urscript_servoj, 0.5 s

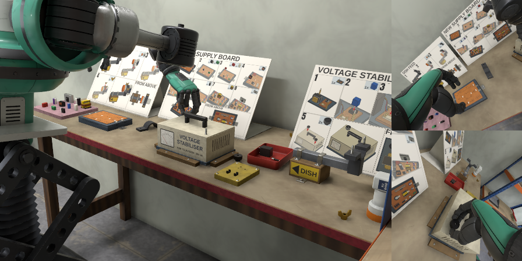R joints 84 9 -90 65 57 -113 144, 553 -86 827, 0 0 -100, -1 -100 0, 21, tips 15 28 124, 24 65 126, 6 63 126, -10 43 56, -22 42 51. L joints 83 81 -73 135 59 -72 57, 448 244 953, -1 0 -100, -100 1 0, 43, tips 15 -18 124, 24 -76 126, 6 -76 125, -10 -40 66, -22 -39 60. Torso joints 226. Base. Camera -419 -915 1192, 73 60 -32, 64 -77 1
servoj([1.4724, 0.1526, -1.5669, 1.1315, 0.9973, -1.9795, 2.5199]) # right
rq_move(199) # right
set_thumb([0.015, 0.028, 0.124]) # right
set_index([0.024, 0.065, 0.126]) # right
set_middle([0.006, 0.063, 0.126]) # right
set_ring([-0.010, 0.043, 0.056]) # right
set_little([-0.022, 0.042, 0.051]) # right
servoj([1.4469, 1.4115, -1.2703, 2.3491, 1.0366, -1.2489, 0.9983]) # left
rq_move(140) # left
set_thumb([0.015, -0.018, 0.124]) # left
set_index([0.024, -0.076, 0.126]) # left
set_middle([0.006, -0.076, 0.125]) # left
set_ring([-0.010, -0.040, 0.066]) # left
set_little([-0.022, -0.039, 0.060]) # left
set_torso([0.226])
set_base([0.000, 0.000, 0.0000])

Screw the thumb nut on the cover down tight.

servoj([1.5814, 0.5108, -1.7524, 1.7048, 0.7719, -1.4786, 1.8405]) # right
rq_move(169) # right
set_thumb([0.015, 0.024, 0.124]) # right
set_index([0.024, 0.070, 0.126]) # right
set_middle([0.006, 0.072, 0.125]) # right
set_ring([-0.010, 0.042, 0.060]) # right
set_little([-0.022, 0.040, 0.056]) # right
servoj([1.4463, 1.4113, -1.2709, 2.3492, 1.0355, -1.2487, 0.9989]) # left
rq_move(141) # left
set_thumb([0.015, -0.019, 0.125]) # left
set_ring([-0.010, -0.039, 0.066]) # left
set_little([-0.021, -0.039, 0.059]) # left
set_base([0.000, 0.000, 0.0001])
